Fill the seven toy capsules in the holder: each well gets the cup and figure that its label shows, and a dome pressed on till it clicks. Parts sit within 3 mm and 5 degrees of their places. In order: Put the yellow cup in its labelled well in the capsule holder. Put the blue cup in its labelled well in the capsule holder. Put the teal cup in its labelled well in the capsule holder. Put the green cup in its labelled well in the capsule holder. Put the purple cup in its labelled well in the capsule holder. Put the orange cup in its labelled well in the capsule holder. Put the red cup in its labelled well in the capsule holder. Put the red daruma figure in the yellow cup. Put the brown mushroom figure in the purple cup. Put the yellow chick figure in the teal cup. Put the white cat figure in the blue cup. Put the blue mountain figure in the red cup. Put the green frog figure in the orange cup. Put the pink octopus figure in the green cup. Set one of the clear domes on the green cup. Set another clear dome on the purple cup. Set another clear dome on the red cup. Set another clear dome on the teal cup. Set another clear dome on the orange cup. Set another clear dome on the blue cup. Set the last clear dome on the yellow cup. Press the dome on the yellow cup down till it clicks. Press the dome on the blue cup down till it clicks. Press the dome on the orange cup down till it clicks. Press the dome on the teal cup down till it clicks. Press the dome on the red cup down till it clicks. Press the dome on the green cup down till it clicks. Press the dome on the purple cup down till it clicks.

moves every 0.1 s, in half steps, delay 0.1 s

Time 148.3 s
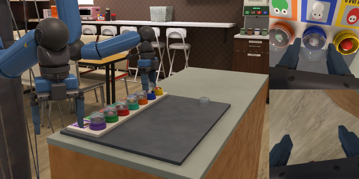C516 R450577424500600500593500538094e391544471 L513592569506600496555500583052e432550581

L500506500
L500514500
L500520500
L498522499
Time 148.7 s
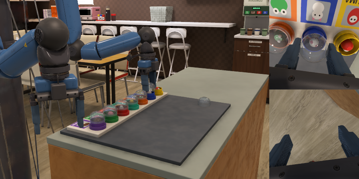C516 R450577424500600500593500538094e391544471 L513593570506600496555500583053e432550581

L498514499
L500504500
hold
hold
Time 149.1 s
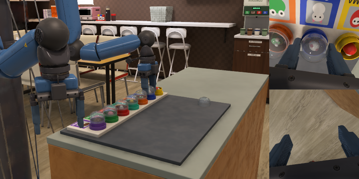C516 R450577424500600500593500538094e391544471 L513596569506600496555500583053e431550581

hold
hold
L500502500
hold
hold
L500502500500500500510
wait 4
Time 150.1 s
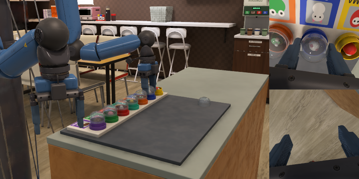C516 R450577424500600500593500538094e391544471 L513596569506600496555500583055e431550581

hold
L500500500
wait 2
L500472500
L504448499
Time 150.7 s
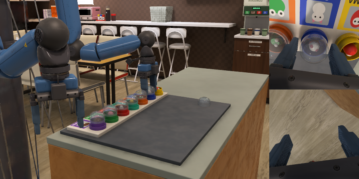C516 R450577424500600500593500538094e391544471 L513597569506600496555500583063e431550581

L530444493
L558454486498500499500
L583474480
L599494477
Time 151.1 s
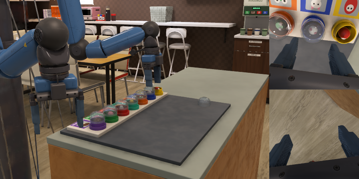C516 R450577424500600500593500538094e391544471 L520586568507600495555500583063e440549580

L606504475499500497500
L604506474
L603506476
L603510476
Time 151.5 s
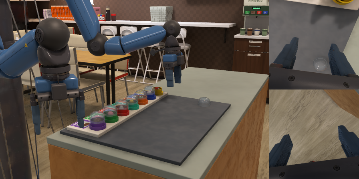C516 R450577424500600500593500538094e391544471 L542586562507600495555501583063e460543576

L601518475499500497500
L597526476
L576536482
L553542488499500496500
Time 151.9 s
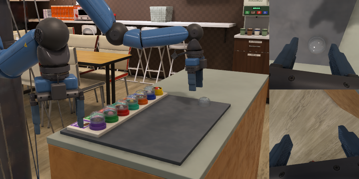C516 R450577424500600500593500538094e391544471 L565590557507600494555501583063e481530573

L525528496
hold
hold
hold
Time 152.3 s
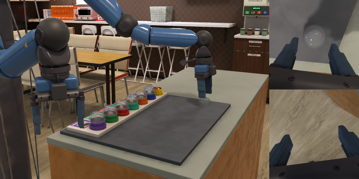C516 R450577424500600500593500538094e391544471 L572595555509599494555500583063e489523571

L500502500
hold
L500510500
L500526500
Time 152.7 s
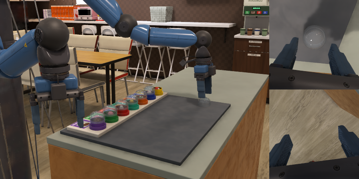C516 R450577424500600500593500538094e391544471 L572596555509599494555500583063e488524571

L500538500499498502500
L498540499
L499532502500500500497
L500516500
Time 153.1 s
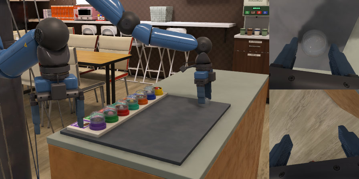C516 R450577424500600500593500538094e391544471 L572603555508599494555501584063e491520571

L500502500
hold
L497500501500500500497
L500500500
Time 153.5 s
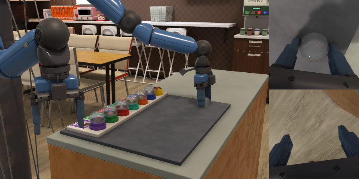C516 R450577424500600500593500538094e391544471 L572605555508599494555501584060e492519571

L500500500500500500497
hold
L500500500500500500497
hold
